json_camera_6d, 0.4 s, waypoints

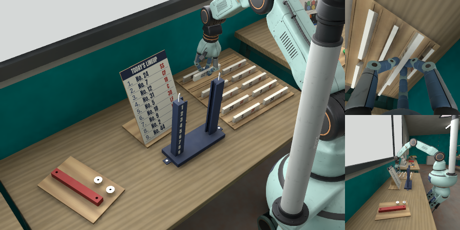R 139 -181 1574, -4 73 69, -61 -56 56, 8, tips 0 -16 147, 8 7 144, -7 7 144. Base. Camera 1036, 3 -72 -69
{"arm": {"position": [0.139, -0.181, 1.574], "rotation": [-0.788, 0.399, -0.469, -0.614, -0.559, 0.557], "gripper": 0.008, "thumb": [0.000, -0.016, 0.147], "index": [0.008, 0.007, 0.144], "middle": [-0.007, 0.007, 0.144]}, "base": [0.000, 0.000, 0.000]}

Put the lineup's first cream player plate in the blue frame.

{"arm": {"position": [0.140, -0.184, 1.427], "rotation": [-0.783, 0.407, -0.470, -0.621, -0.551, 0.557], "gripper": 0.000, "thumb": [0.000, -0.002, 0.140], "index": [0.000, 0.001, 0.138], "middle": [0.002, -0.002, 0.137]}, "base": [0.000, 0.000, 0.000]}
